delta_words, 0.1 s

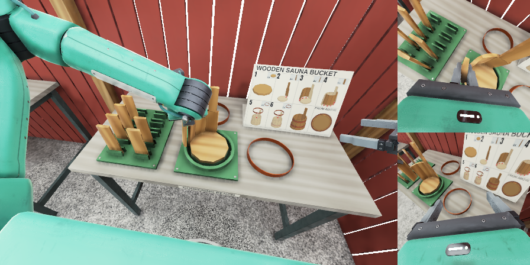R 449 324 302, -44 54 72, 85 1 52, 110. L -53 369 413, -19 77 61, 97 7 22, 13. Base. Camera 1389, 0 74 67, 100 0 0

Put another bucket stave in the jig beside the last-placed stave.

R right 0 L right 4 down 21 near 3 tipnear 1 cw 3 close 13 B500500500
